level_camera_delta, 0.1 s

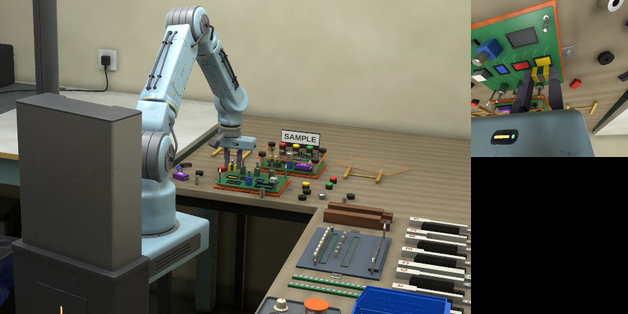R 7 716 2241, 0 100 0, -96 0 29, 24. Base. Camera 775, 1 30 96, 100 -4 0

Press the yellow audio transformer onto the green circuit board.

R500514500500500500476 B500500500
